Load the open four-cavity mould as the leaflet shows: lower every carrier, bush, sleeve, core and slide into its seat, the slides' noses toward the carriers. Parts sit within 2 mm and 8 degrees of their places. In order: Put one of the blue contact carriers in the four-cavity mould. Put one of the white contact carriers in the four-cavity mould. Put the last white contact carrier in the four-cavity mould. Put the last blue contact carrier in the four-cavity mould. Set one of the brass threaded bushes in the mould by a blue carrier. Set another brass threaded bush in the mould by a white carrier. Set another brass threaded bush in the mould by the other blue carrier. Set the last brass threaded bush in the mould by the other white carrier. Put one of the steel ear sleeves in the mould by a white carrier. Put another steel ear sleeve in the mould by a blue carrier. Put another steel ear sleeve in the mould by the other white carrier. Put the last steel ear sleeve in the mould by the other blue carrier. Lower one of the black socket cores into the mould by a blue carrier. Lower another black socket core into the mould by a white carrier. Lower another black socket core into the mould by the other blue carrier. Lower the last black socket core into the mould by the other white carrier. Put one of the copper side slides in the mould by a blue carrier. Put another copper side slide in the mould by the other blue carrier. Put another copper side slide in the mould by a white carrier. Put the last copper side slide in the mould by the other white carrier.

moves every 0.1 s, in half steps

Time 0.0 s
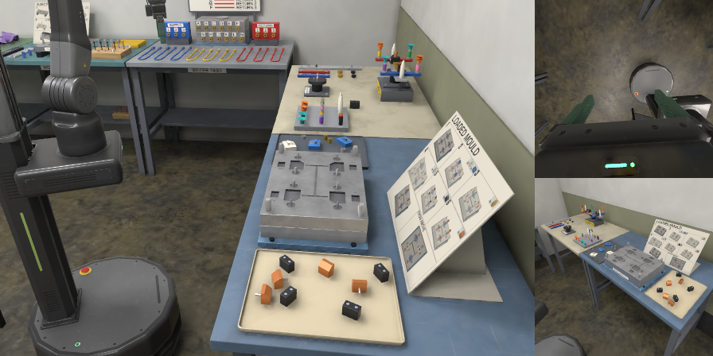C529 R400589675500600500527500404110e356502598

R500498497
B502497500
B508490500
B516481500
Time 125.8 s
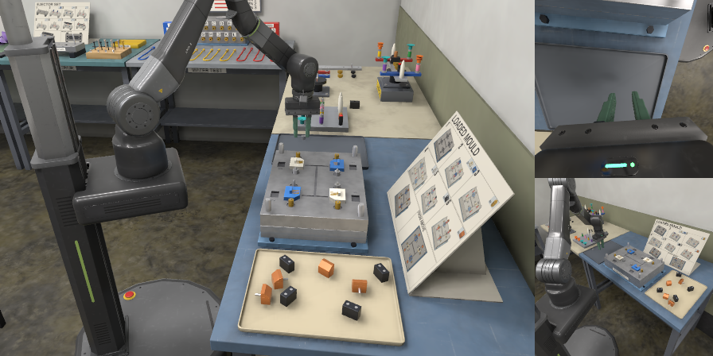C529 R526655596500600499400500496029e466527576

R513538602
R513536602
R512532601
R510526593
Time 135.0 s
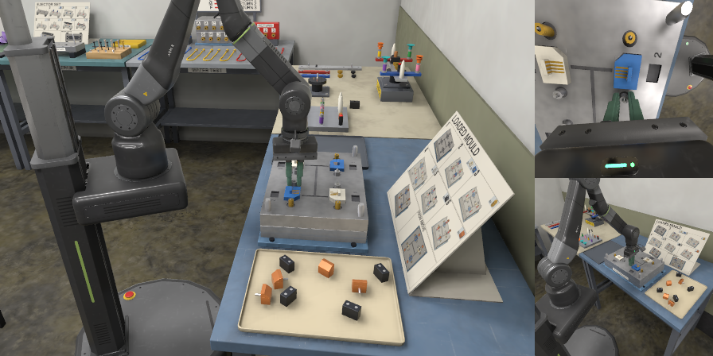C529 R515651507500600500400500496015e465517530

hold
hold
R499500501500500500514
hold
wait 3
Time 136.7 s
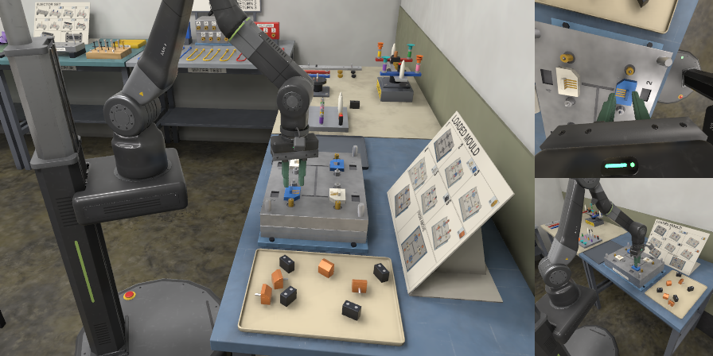C529 R513644491500600500402500481029e461516522

R490510392500472500500
R488518394500472500500
R488524394499472499500
R490528395499472499500
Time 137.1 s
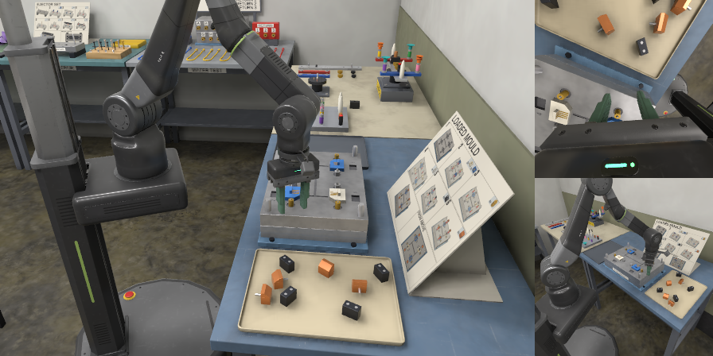C529 R511647471500600501407500464047e464521509

R488530397497472500500
R490530398499472501500
R490530398500472500500
R491532397499472499500
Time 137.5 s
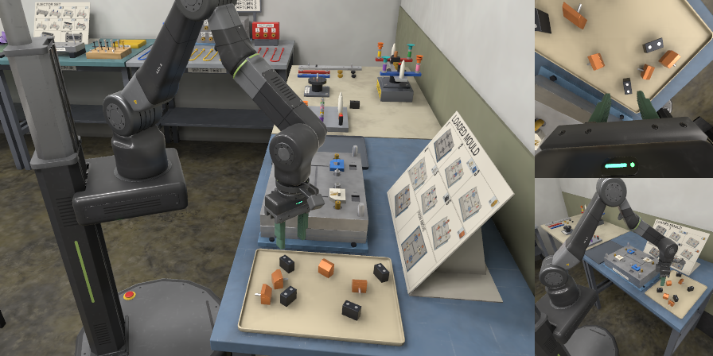C529 R509655445499600501418500442047e467530494

R490530398499472499500
R490526409499476499500
R491520425499480499500
R495512452497486500500
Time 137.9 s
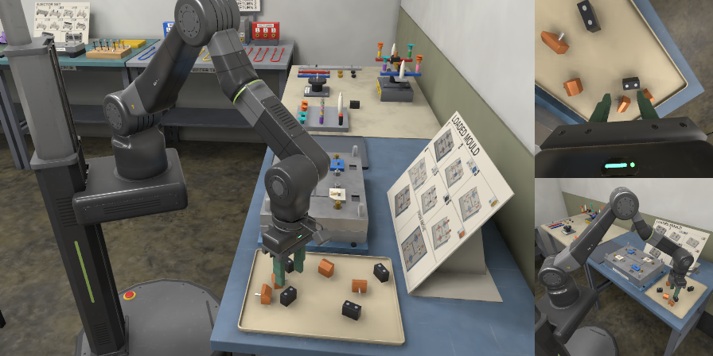C529 R507661425500600501430501428047e468540481

R497508477
R499504496
R497504500500500500500
R499502501
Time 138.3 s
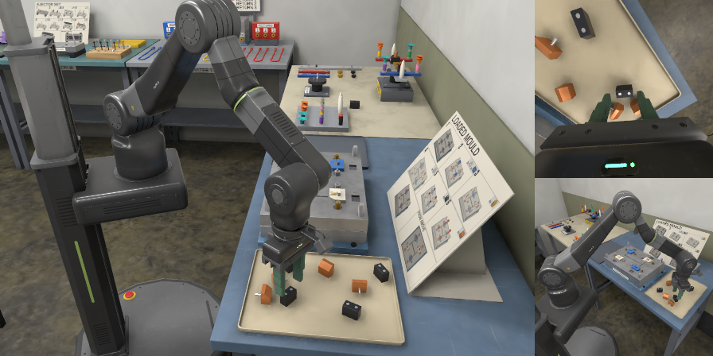C529 R507662422500600500432500426047e469542479

hold
hold
hold
hold
R499504501
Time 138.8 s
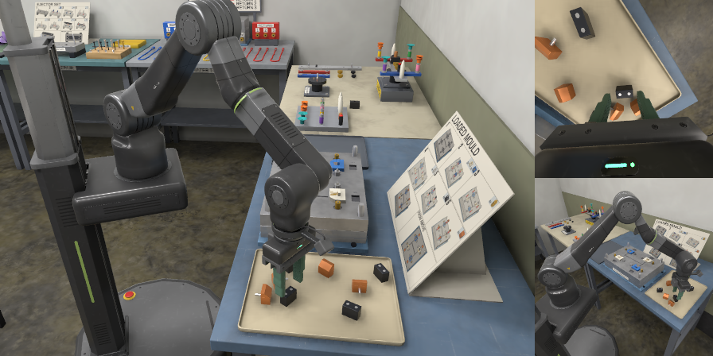C529 R507663422500600500432500426047e469542479

R497510500
R496516501
R496518501
R499520501
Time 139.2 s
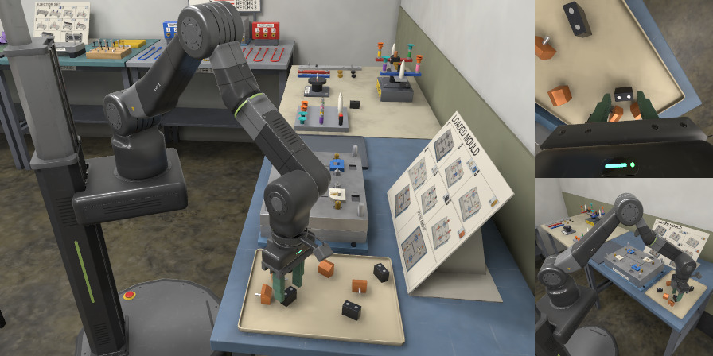C529 R507667422500600500432500426047e470544478

R499518501
R499512501
R499506501
R499502501
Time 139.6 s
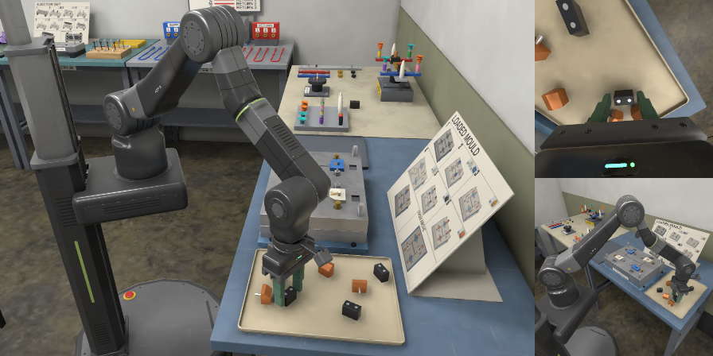C529 R507669422500600500432500426047e471546477

hold
R499498501500500500476
R499498501
hold
hold
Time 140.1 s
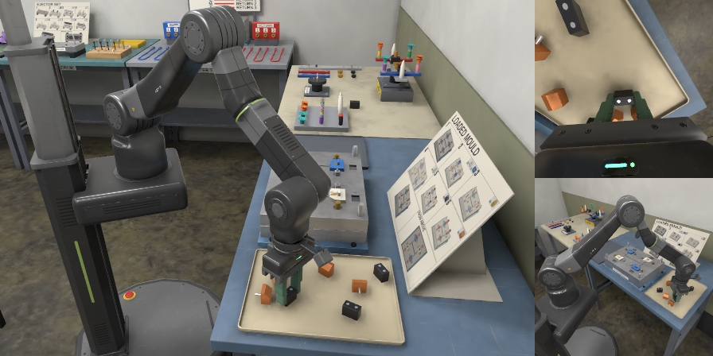C529 R507669422500600500432500426033e471546477

hold
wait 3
R499482501
R499464507500498500500
R500440525500494500500
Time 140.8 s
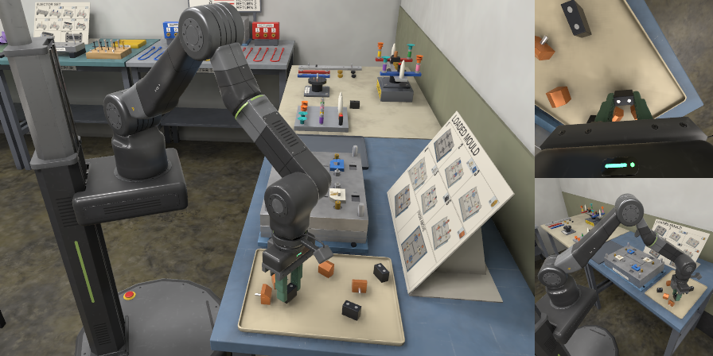C529 R507666422500600500433500426033e470544479

R502424548500488500500
R503420569500484500500
R502424582500482500500
R505432591500478500500
